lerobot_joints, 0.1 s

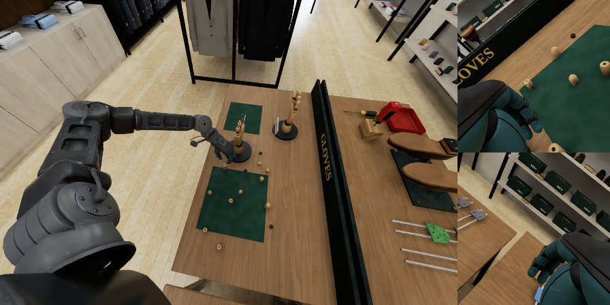R joints 36 106 -28 131 -110 78 -103, 422 -458 1123, 0 1 -100, 76 -65 0, 56, tips 15 11 124, 24 82 125, 6 82 125, -10 41 66. L joints 22 79 -49 96 114 -42 -66, 446 413 823, 0 -1 -100, -54 84 -1, 27, tips 15 -26 125, 23 -68 125, 6 -68 125, -10 -40 66. Torso joints 369. Base. Head 53 56. Camera 203 57 1522, 34 45 -83, 80 -60 0
{"right_j1.pos": 36.3, "right_j2.pos": 105.7, "right_j3.pos": -28.2, "right_j4.pos": 130.6, "right_j5.pos": -110.0, "right_j6.pos": 78.1, "right_j7.pos": -103.0, "right_grip.pos": 58, "right_thumb_x.pos": 15.3, "right_thumb_y.pos": 11.3, "right_thumb_z.pos": 124.5, "right_index_x.pos": 24.2, "right_index_y.pos": 81.7, "right_index_z.pos": 125.5, "right_middle_x.pos": 6.3, "right_middle_y.pos": 82.0, "right_middle_z.pos": 125.3, "right_ring_x.pos": -9.9, "right_ring_y.pos": 40.6, "right_ring_z.pos": 65.9, "left_j1.pos": 21.6, "left_j2.pos": 79.3, "left_j3.pos": -48.7, "left_j4.pos": 95.6, "left_j5.pos": 113.9, "left_j6.pos": -42.0, "left_j7.pos": -65.7, "left_grip.pos": 28, "left_thumb_x.pos": 14.6, "left_thumb_y.pos": -26.1, "left_thumb_z.pos": 124.5, "left_index_x.pos": 23.5, "left_index_y.pos": -67.9, "left_index_z.pos": 124.9, "left_middle_x.pos": 6.1, "left_middle_y.pos": -67.9, "left_middle_z.pos": 124.8, "left_ring_x.pos": -9.8, "left_ring_y.pos": -40.2, "left_ring_z.pos": 66.0, "t1.pos": 369.3, "forward.pos": 0.0, "left.pos": 0.0, "turn_left.pos": 0.0, "pan.pos": 53.1, "tilt.pos": 56.1}

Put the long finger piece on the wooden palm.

{"right_j1.pos": 36.3, "right_j2.pos": 105.8, "right_j3.pos": -28.2, "right_j4.pos": 130.6, "right_j5.pos": -109.9, "right_j6.pos": 78.0, "right_j7.pos": -103.0, "right_grip.pos": 58, "right_thumb_x.pos": 15.2, "right_thumb_y.pos": 11.4, "right_thumb_z.pos": 124.5, "right_index_x.pos": 24.2, "right_index_y.pos": 81.7, "right_index_z.pos": 125.5, "right_middle_x.pos": 6.3, "right_middle_y.pos": 82.0, "right_middle_z.pos": 125.2, "right_ring_x.pos": -9.9, "right_ring_y.pos": 40.6, "right_ring_z.pos": 66.0, "left_j1.pos": 20.3, "left_j2.pos": 78.5, "left_j3.pos": -49.1, "left_j4.pos": 95.2, "left_j5.pos": 114.0, "left_j6.pos": -40.4, "left_j7.pos": -66.9, "left_grip.pos": 28, "left_thumb_x.pos": 14.7, "left_thumb_y.pos": -26.4, "left_thumb_z.pos": 124.6, "left_index_x.pos": 23.4, "left_index_y.pos": -67.8, "left_index_z.pos": 124.9, "left_middle_x.pos": 6.1, "left_middle_y.pos": -68.5, "left_middle_z.pos": 124.8, "left_ring_x.pos": -9.8, "left_ring_y.pos": -40.2, "left_ring_z.pos": 66.1, "t1.pos": 369.3, "forward.pos": 0.0, "left.pos": 0.0, "turn_left.pos": 0.0, "pan.pos": 53.0, "tilt.pos": 56.1}
